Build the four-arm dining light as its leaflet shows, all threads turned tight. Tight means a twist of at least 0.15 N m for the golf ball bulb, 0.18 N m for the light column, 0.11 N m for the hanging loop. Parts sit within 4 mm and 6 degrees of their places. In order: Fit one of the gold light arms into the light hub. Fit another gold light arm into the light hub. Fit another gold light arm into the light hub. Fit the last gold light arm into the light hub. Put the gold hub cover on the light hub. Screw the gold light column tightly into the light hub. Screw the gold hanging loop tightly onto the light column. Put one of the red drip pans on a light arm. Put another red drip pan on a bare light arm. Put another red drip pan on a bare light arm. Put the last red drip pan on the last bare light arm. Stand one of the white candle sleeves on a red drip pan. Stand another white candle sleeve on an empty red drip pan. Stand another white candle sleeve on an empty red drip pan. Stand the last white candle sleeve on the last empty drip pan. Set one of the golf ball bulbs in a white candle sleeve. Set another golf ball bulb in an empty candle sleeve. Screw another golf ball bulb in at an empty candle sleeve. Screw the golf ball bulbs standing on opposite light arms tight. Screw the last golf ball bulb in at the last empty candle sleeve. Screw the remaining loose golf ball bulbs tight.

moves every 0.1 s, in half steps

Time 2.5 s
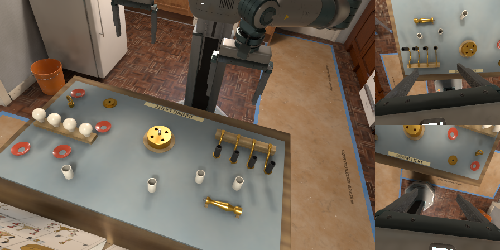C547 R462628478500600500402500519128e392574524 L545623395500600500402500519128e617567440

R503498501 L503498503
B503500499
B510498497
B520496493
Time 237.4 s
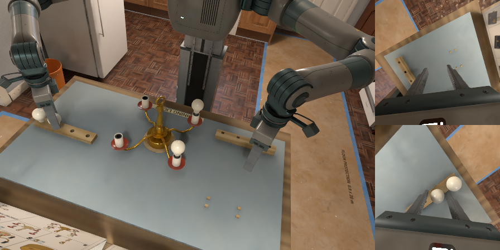C547 R398675406501600500456500590062e372597487 L561648356500600500449500414062e634583401

L455490511500424500500e465494481
L457490511498422501500e466494483
L455490511498422501500e464490484
L458490513500422500500
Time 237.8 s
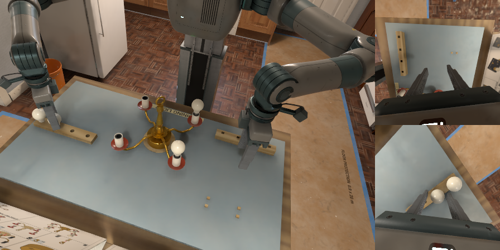C547 R398676406501600500456500590062e372597487 L553646358500600500495500400062e629581399

L456490513500424500500
L457490511500424500500
L457490511498424501500
L457488511499424502500
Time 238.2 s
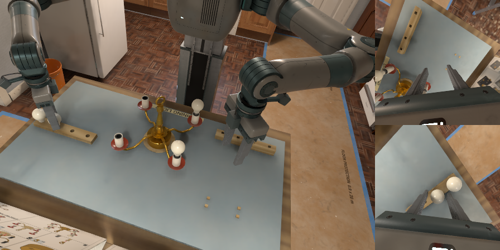C547 R398676406501600500456500590062e372597487 L546645359501600500535500406062e623580396

L455488511501424502500
L455490511500422500500
L457490511500422500500
L456490513500424500500
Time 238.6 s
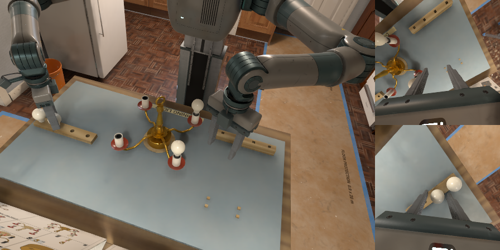C547 R398676406501600500456500590062e372597487 L537643361500600500578500438062e616580394

L458490513500424500500
L458492513500424500500
L458492513500422500500e459494489
L458492513498424501500e457488490
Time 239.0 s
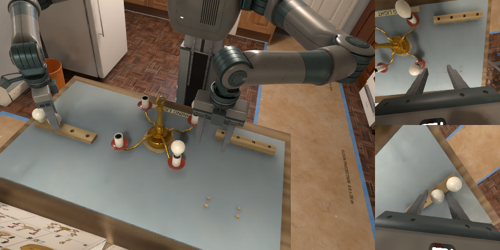C547 R397675406501600500456500590062e372597487 L529642363500600500598500480062e610579392

L455492511498424501500
L455494511500424500500
L455494511500422500500
L457496511500422500500
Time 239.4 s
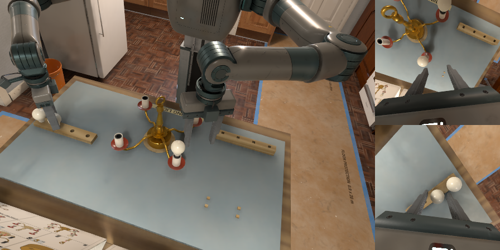C547 R397676406501600500456500590062e372597487 L521641365501600500596499527062e603577390

L458498513498424501500
L457498511498424501500
L458500513501424502500
L459504510501426502500
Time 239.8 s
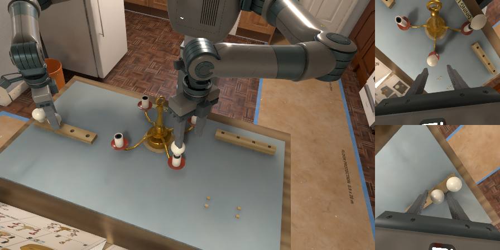C547 R397676406501600500456500590062e372597487 L513641366500600500573500568062e596577389

L464508511500432500500
L469510509500442500500
L477508507500454500500
L487506504498468501500
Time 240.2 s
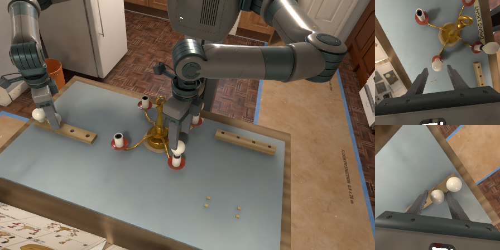C547 R397676406501600500456500590062e372597487 L507643367500600500546500589062e590578389

L495502504498482501500
hold
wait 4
L504500501
L506500500
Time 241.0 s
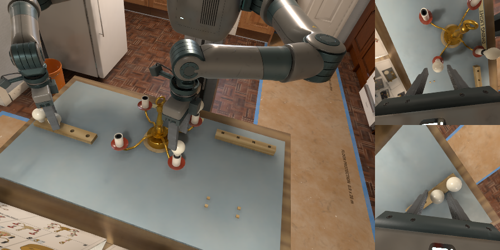C547 R397676406501600500456500590062e372597487 L507643368500600500542500591062e589578389

hold
hold
hold
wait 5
R502498501501500502473 L505516503
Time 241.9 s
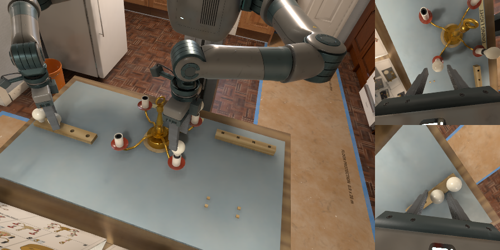C547 R397676406501600500456500590062e372597487 L507644367500600500542500591062e590578389

L505532503
L505546503
R502494501 L503548503
R502480501 L502544501
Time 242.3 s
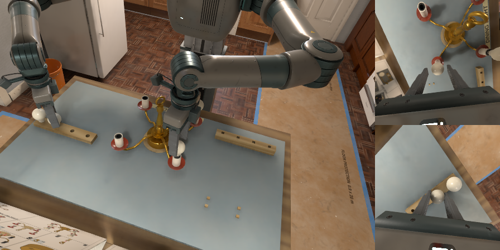C547 R397675406500600500456500590042e372597487 L507652368500600500542500591062e590582389

R503462503 L503538503
R506444505498492501500e499474496 L502524501
R514434506500480500500e499468496
R534430511500464500500e499466496
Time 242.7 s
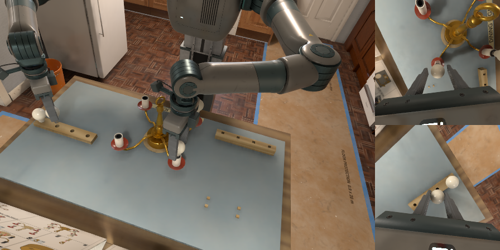C547 R399666406500600500450500587042e372593488 L507656368500600500542500591062e590585389

R560430518500450500500 L503500503
R585434525500440500500
R601442532502432499500
R611450536502430499500
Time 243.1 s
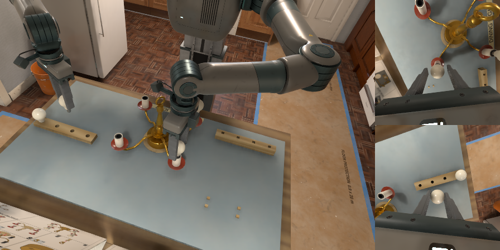C547 R413655411500600499422500562042e372588486 L507656368500600500542500591062e590585389

R616460538502428499500
R618466538500428500500
R620472537500428500500
R620478537500430500500
